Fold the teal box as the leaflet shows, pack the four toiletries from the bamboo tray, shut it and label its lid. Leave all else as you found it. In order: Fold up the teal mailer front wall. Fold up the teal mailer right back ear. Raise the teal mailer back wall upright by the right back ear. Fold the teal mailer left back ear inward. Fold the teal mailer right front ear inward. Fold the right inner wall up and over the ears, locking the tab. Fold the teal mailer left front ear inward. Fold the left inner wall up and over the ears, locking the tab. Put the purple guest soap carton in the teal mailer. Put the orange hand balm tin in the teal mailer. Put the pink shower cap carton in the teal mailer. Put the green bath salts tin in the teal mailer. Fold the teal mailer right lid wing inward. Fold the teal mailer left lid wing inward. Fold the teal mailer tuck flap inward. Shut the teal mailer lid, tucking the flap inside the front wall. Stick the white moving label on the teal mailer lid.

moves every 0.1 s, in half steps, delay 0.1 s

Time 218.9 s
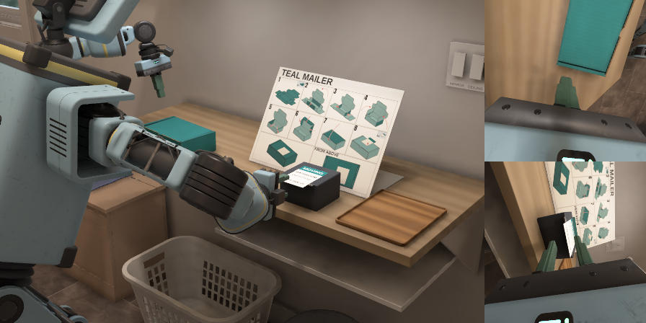C522 R523663610550518585509402515035e485613499 L428649756520597491426509433000e347607732

R513500521
R513500521500500500497
R512500520
R510498518
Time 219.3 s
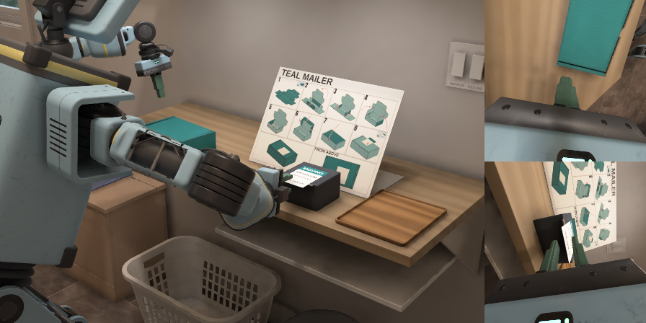C522 R525663615550518585509402515026e488613502 L428649756520598491426509433000e347608732

hold
R500500503
hold
R500500500500500500474
hold
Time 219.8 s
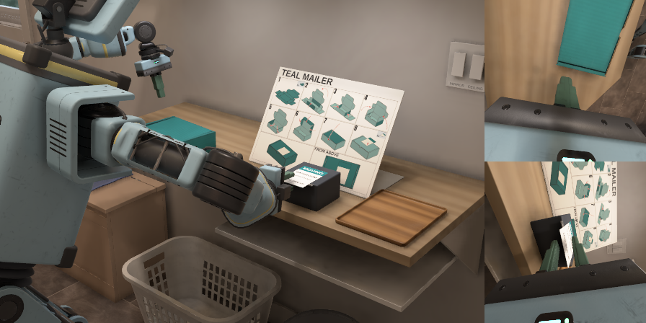C522 R526663616550518585509402515026e490613504 L428649756520597491426509433000e347607732

hold
hold
hold
hold
